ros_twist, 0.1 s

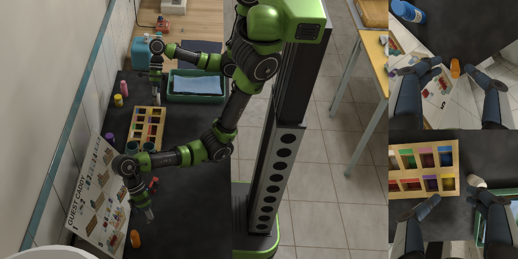R 466 -175 132, 6 0 -100, 3 -100 0, 48, tips 0 -33 145, 12 32 147, -12 32 147. L 432 477 147, 0 0 -100, -71 71 0, 43, tips 0 30 146, 12 -29 147, -12 -30 147. Base. Camera 234 1195 1416, 2 -67 -74, -100 -5 2

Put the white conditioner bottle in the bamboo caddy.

right_twist: {linear: {x: 0.010, y: -0.086, z: -0.013}, angular: {x: -0.02, y: 0.07, z: -0.02}}
right_gripper: {position: 0.039}
right_thumb: {thumb_x: 0.000, thumb_y: 0.000, thumb_z: 0.000}
right_index: {index_x: 0.000, index_y: 0.000, index_z: 0.000}
right_middle: {middle_x: 0.000, middle_y: 0.000, middle_z: 0.000}
left_twist: {linear: {x: 0.000, y: 0.000, z: 0.000}, angular: {x: 0.00, y: 0.00, z: 0.00}}
left_gripper: {position: 0.042}
left_thumb: {thumb_x: 0.000, thumb_y: 0.000, thumb_z: 0.000}
left_index: {index_x: 0.000, index_y: 0.000, index_z: 0.000}
left_middle: {middle_x: 0.000, middle_y: 0.000, middle_z: 0.000}
cmd_vel: {linear: {x: 0.000, y: 0.000}, angular: {z: 0.00}}
